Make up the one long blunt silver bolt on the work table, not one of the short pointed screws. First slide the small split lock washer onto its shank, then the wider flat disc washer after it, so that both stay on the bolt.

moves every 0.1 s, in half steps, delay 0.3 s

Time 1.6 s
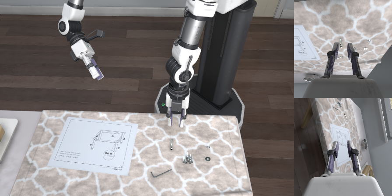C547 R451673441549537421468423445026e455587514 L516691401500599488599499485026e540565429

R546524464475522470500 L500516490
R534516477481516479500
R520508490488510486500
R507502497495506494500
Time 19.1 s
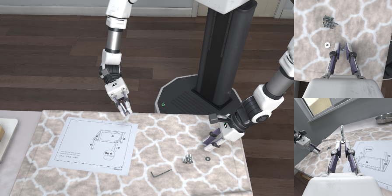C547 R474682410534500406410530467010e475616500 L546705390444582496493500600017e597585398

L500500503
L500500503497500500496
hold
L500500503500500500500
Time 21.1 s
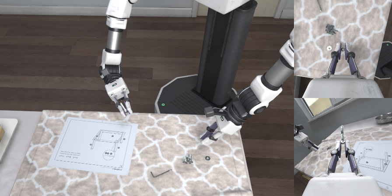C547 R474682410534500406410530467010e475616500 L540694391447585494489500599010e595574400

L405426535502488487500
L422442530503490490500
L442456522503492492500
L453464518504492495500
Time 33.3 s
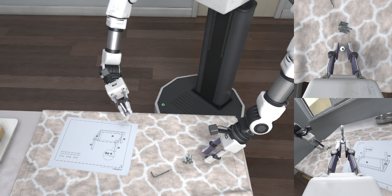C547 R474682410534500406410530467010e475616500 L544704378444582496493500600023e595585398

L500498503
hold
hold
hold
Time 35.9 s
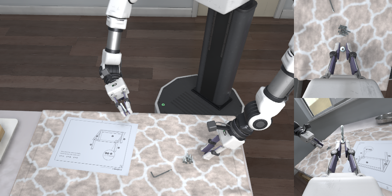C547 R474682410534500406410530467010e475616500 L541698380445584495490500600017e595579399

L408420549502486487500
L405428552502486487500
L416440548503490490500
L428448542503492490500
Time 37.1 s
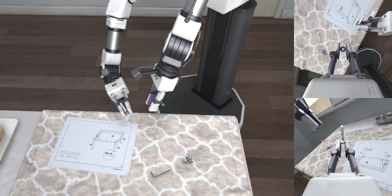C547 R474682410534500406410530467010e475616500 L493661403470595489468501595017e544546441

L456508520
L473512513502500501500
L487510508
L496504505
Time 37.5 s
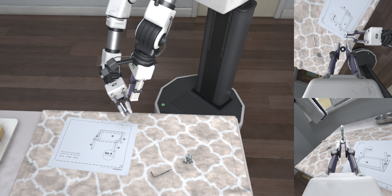C547 R474682410534500406410530467010e475616500 L480660408473596489466501594017e535549450

hold
L500498503
hold
hold
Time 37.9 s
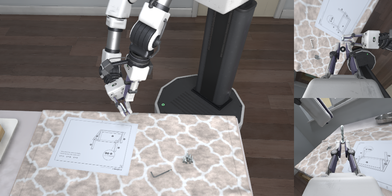C547 R474682410534500406410530467010e475616500 L478661409473596489466501594017e533550450

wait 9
L503500502
hold
hold
hold
L493500500
L484504495
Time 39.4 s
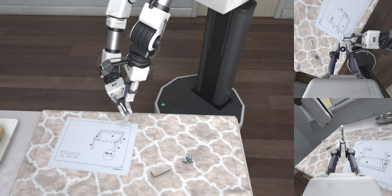C547 R474682410534500406410530467010e475616500 L478661409473596489466501594017e534551450

L471508492
L465512490
L469510492
L477506494
L488502499
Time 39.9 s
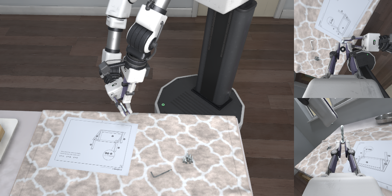C547 R474682410534500406410530467010e475616500 L474663408473596490466501594017e531555449

L497500500
hold
hold
hold
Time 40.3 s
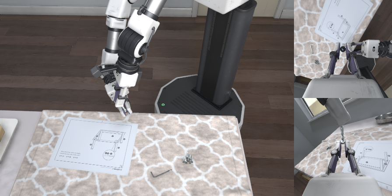C547 R474682410534500406410530467010e475616500 L470664406473596490466501594017e530558448

hold
L502502504
L502504504
L502506504
L504506505
L505506504
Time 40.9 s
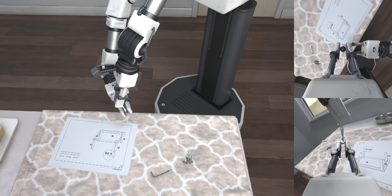C547 R474682410534500406410530467010e475616500 L470665406473596489466501594017e530558448

L505508504
L505508504
L505508504
L505508504
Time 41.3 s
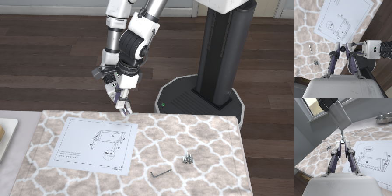C547 R474682410534500406410530467010e475616500 L470667406473596489466501594017e530559448

L505510504
L505510504
L505510504
L505508504
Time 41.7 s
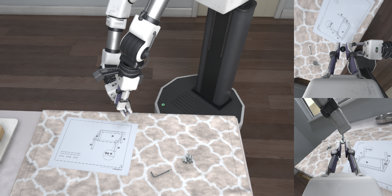C547 R474682410534500406410530467010e475616500 L471669406473596489466501594017e529560447

L505508504
L505508504
L506510505
L505510504
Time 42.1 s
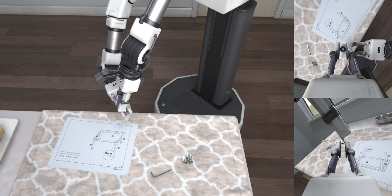C547 R474682410534500406410530467010e475616500 L472671407473596489466501594017e529561447

L505510504
L505508504
L505506504
hold
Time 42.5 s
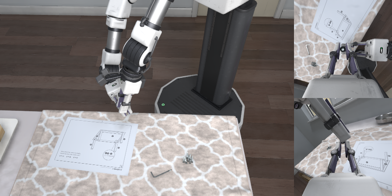C547 R474682410534500406410530467010e475616500 L472674407473596490466501594017e528562446

hold
hold
L503498502500500500510
L503498502500500500508
hold
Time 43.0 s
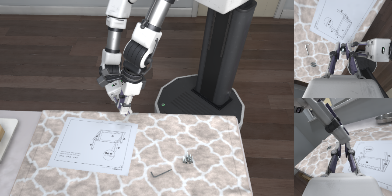C547 R474682410534500406410530467010e475616500 L473675407473596489466501594017e528563446

L500498503
hold
L500496503
R502496504503500492500 L499492502
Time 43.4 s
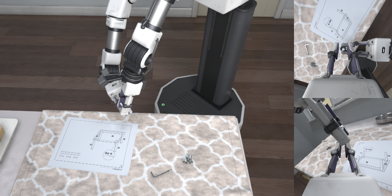C547 R474682410534500406410530467010e475616500 L473675407473596490466501594025e528563446

R503496502509500477500 L497490500
R505494504513500462500 L496492502
R505494504516500450500 L494496501
R506492505519500442500 L493502500
R506494505522500439500 L493506500
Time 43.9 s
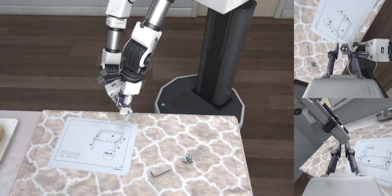C547 R475682410534500406416544469010e475616500 L472674407473596490466501594025e528562446

R505494504521500441500 L493506500
R505494504521500441500 L496502499
R505492504521500444500 L497500500
R505492504519500447500
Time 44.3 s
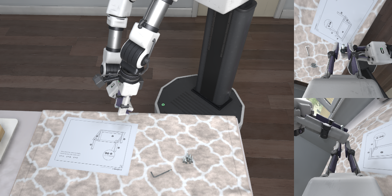C547 R475681411534499406437574477010e476614500 L471674406473596490466501594025e528564446

R505494504514500461500
R502496504508500476500
L500498503500500500475
hold
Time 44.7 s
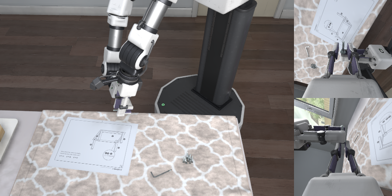C547 R476680411533499406473596490010e476613499 L470675406473596490466501594025e528565446

R502498501500500500500
L502498501
R502498504
hold
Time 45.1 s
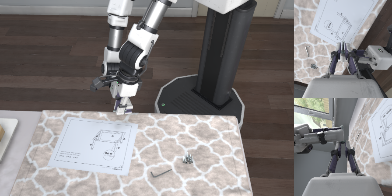C547 R476680411533499406477597491010e476613499 L470675406473596490466500594005e527565446

hold
hold
R500498503500500500519
hold
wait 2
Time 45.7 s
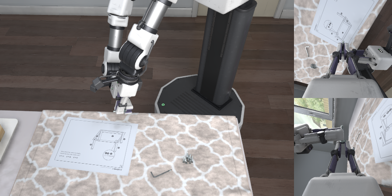C547 R476680411533500406477597491012e476613499 L470675406473596490466500594005e527565445

R501496508 L504498498497502500500
R503498517 L505498489498508499500
R500500530 L511498478498518496500
R496502546 L518502469495530494500
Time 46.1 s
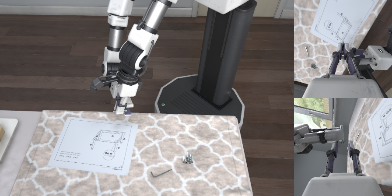C547 R476680411533500406477597491030e476613499 L470675406473596490466501594005e528565445

R491500557 L528510471493544493500
R486498564 L537518480491554489500
R486498557 L546524491489560487500
R488498543 L548528498489562487500
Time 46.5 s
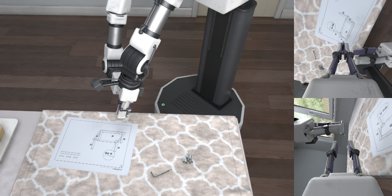C547 R476681418533500406477597492030e475610499 L472676401474596491481504598005e529566442

R494498525 L550530502489564487500
L552530500491566486500
R502500504 L552530500491566486500
L552530500491564486500
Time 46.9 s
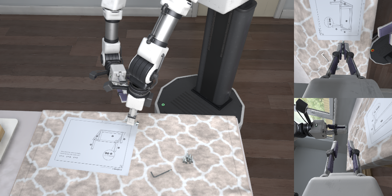C547 R473681428533500406477597492030e470606502 L482682398480598495529511595005e533569435

L550530502489564487500
L549528501489564487500
L552530500489564487500
L553532499491564486500
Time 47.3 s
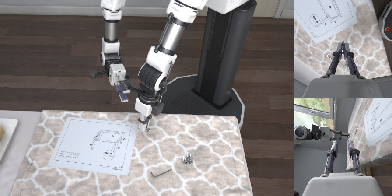C547 R473681428533500406477597491030e470607502 L491688398486599496565512575005e534570432

L554532494489564485500
L554532490488562486500
L554534490489558487500
L550534492491552489500
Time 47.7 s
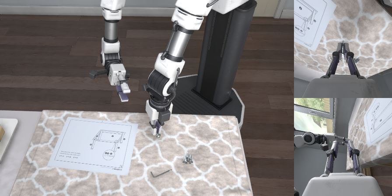C547 R473681428533500406477597491030e470607502 L502694397493600494592509538005e536572429

L537530493494540491500
L524526495495526494500
L513520499497514498500
L504512501
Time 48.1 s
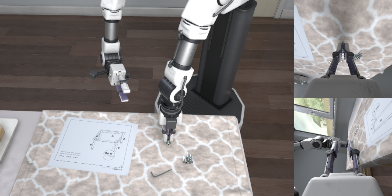C547 R473681428533500406477597491030e470607502 L512701395498599489600502499005e539576425

L503504502
hold
hold
L500498503498500499500
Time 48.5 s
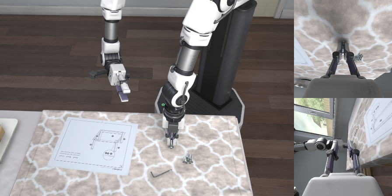C547 R473681428533500406477597491030e470607502 L514705394498599488599501489005e539579423

hold
hold
L500498503500500500511
hold
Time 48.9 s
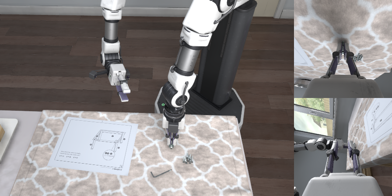C547 R473681428533500406477597491030e470607502 L514706394499599488599500489005e539580424

hold
hold
L503496502
L502488504
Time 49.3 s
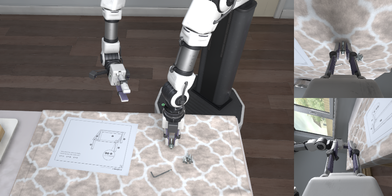C547 R473681428533500406477597491030e470607502 L514706394499599488599500489017e539580424

L503476507
L503450517
L503424527500500500523
L505402538
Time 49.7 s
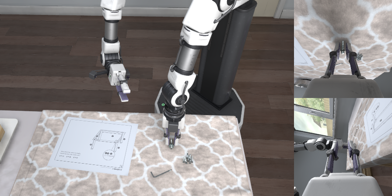C547 R473681428533500406477597491030e470607502 L514704394499599488599500489017e539578424

L506396544
L506412539
L504438528
L504468515
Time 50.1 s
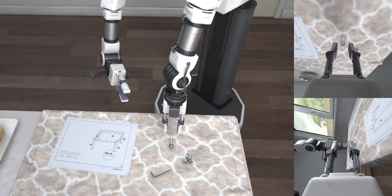C547 R473681428533500406477597491030e470607502 L515689400498599487599501489040e541566428

hold
L502498501
hold
hold
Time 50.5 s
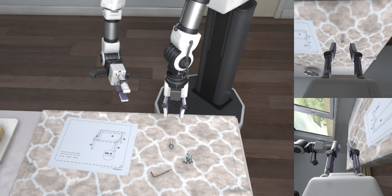C547 R473681428533500406477597491030e469607502 L515678404498599487599500489040e543554435

hold
hold
hold
hold
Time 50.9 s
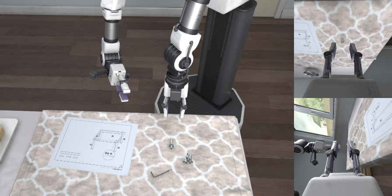C547 R473681428533500406477597491030e470607502 L515678404499599488599500489040e543553435

hold
hold
hold
hold
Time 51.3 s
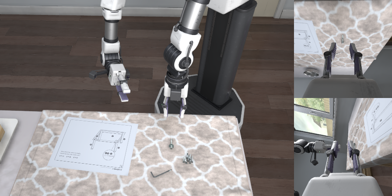C547 R473681428533500406477597491030e470607502 L515678404499599488599500489040e543553435

hold
hold
hold
hold
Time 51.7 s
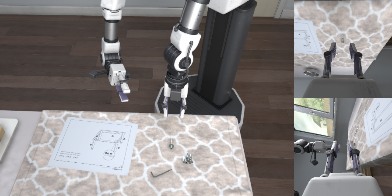C547 R473681428533500406477597491030e470607502 L515678404499599488599500489040e543553435

done
